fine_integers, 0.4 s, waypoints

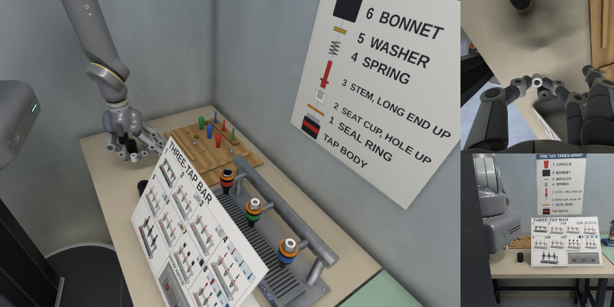R 365 133 114, 6 0 -100, 100 -8 5, 16, tips 0 -22 175, 30 94 176, 0 18 177, -30 108 170. Camera 473 -584 703, 22 73 -65, 97 -24 6
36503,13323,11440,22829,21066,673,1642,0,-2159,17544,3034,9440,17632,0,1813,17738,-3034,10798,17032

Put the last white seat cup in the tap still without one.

47792,9413,21207,22459,21399,707,184,0,-1580,17373,3034,9424,17643,0,842,17406,-3034,10893,16999
